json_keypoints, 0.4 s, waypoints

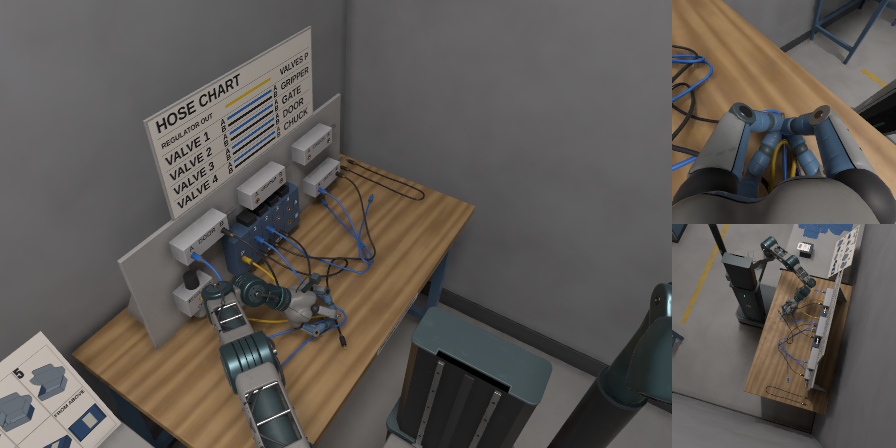R -315 -393 59, -57 49 -66, 81 23 -53, 7, tips 0 -11 151, 5 0 149, 0 14 154, -17 0 154. Base. Camera 357 42 1146, -61 -39 -69, -54 84 1
{"arm": {"points": [-246.4, -452.6, 137.4, -325.8, -396.3, 65.9, -303.9, -390.1, 51.6], "thumb": [0.0, -11.4, 151.4], "index": [4.9, 0.0, 148.6], "middle": [0.0, 14.5, 153.7], "ring": [-17.5, 0.0, 154.0]}, "base": [0.0, 0.0, 0.000]}

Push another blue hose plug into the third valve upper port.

{"arm": {"points": [-248.0, -451.6, 144.9, -324.7, -394.1, 72.0, -308.4, -389.5, 61.3], "thumb": [0.0, 0.1, 144.5], "index": [-10.9, 0.0, 137.3], "middle": [0.0, -12.8, 135.1], "ring": [12.1, 0.0, 134.9]}, "base": [0.1, 0.0, 0.000]}
